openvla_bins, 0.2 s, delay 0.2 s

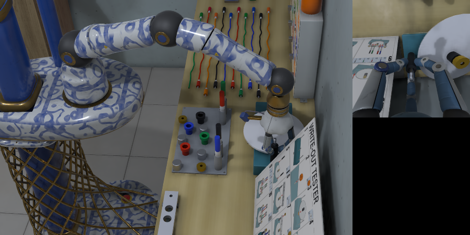R 288 88 1641, 6 72 69, 64 -56 53, 16, tips 0 -16 146, 14 8 146, -14 8 146. Base. Camera 1302, -7 -73 -68

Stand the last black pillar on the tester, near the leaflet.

128 128 128 128 128 128 38 128 119 131 139 135 133 119 135 133 128 128 128
